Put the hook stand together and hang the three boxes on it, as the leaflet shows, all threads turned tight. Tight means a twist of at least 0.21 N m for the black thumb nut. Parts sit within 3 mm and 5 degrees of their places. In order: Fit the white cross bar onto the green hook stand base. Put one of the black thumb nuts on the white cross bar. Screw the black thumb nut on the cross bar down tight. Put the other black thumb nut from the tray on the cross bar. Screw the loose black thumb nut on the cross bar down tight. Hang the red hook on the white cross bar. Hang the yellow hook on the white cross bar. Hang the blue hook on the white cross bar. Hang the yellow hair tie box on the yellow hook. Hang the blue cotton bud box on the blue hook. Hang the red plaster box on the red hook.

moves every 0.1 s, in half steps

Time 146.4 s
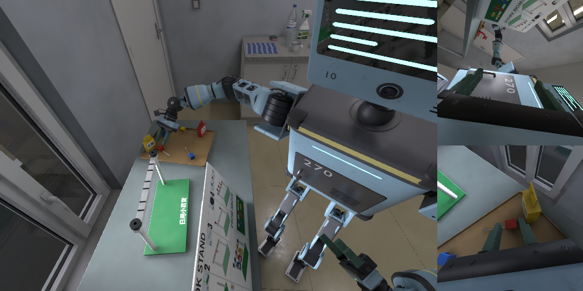C546 R416681436458571443419500559037e513618468 L579659306437473573488411456110e686670292

hold
hold
hold
R499516496499506499500
R496530490499510499500
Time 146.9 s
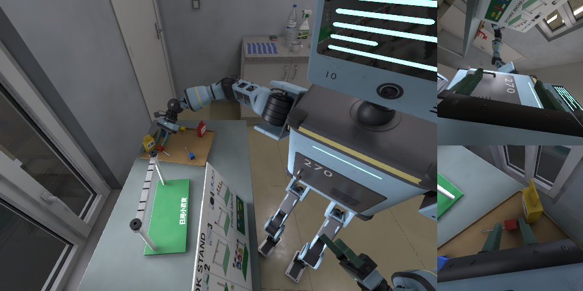C546 R416684435457571444421500561037e512619468 L579659306437473573488411456110e686670292

R493532487e496518493
R493530490
R496522493
R496512496
R499506499
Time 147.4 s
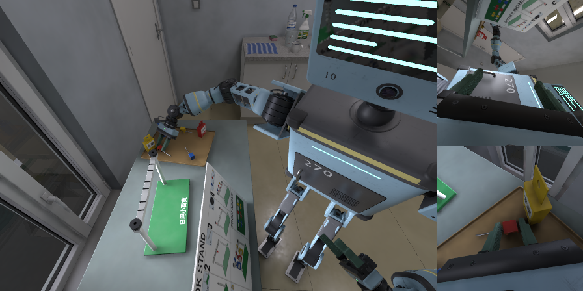C546 R414689433456571445422500562037e511622466 L579659306437473573488411456110e686670292

hold
hold
R500500500500500500463
hold
hold
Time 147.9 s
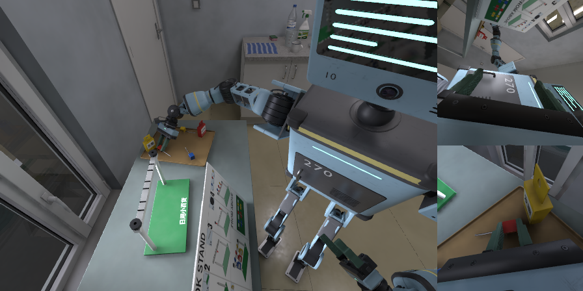C546 R415690433456571445422500562026e510622466 L579659306437473573488411456110e686670292

hold
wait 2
R500476500
R500450500
R503426492
R508410482
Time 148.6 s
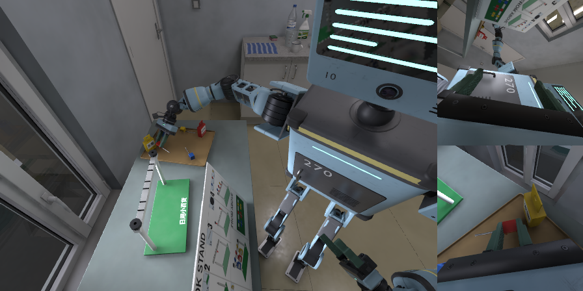C546 R415680432456571445422500562026e512617468 L579659306437473573488411456110e686670292

R512398466500498500500e519462517 Le500498500
R517394451500494500500e518464513
R521396435500486500500e503470506
R524404424500476500500e493480498
R525412416500464500500
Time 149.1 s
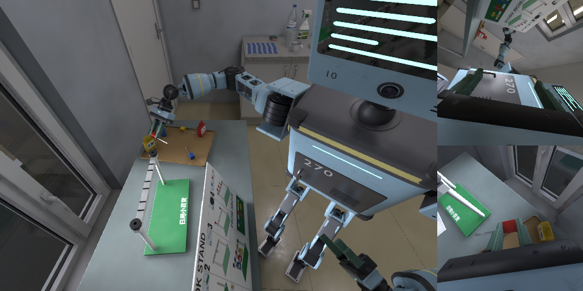C546 R420652417462571441416500554026e515608470 L579659306437473573488411456110e686670292

R529418409499456499500
R531426402497450500500
R531434396499446501500
R528442390500450500500
R525450387500460500500
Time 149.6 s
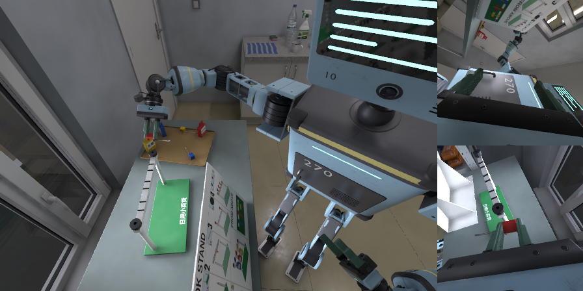C546 R427634393489571430401500515026e501604462 L579659306437473573488411456110e686670292

R523462385500470500500
R520472384499480499500
R514484387499490499500
R511494393499496501500
R508504404
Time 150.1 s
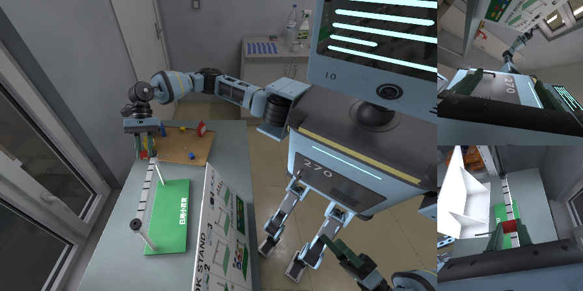C546 R433626359505571429400500493026e486600449 L579659306437473573488411456110e686670292

R505512418
R502518432
R500524448
R501530472
R500532492
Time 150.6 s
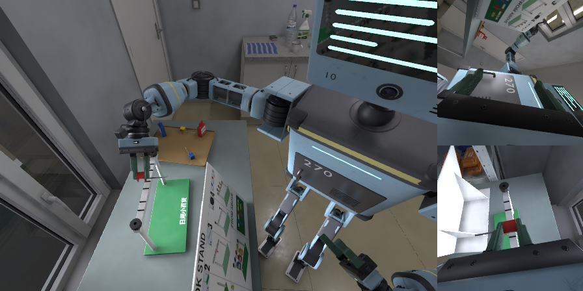C546 R433631342505571429400500494026e480600440 L579659306437473573488411456110e686670292

R499524501
R499514501
R500506500
hold
hold
